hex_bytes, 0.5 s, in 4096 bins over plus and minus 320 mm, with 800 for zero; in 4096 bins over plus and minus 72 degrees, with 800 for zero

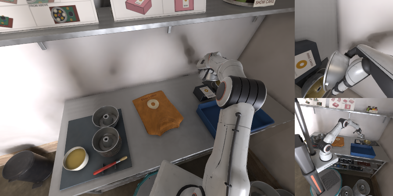R 498 605 782, 74 62 25, -49 25 83, 133, tips 22 -12 176, 33 145 178, 8 139 179, -14 61 79, -31 60 72. Base. Head 26 50. Camera 1646, 0 77 64, 100 0 0

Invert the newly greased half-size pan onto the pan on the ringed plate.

7566D89C779875A90D22B800800800800800800800800800800800800800800800800800800800800
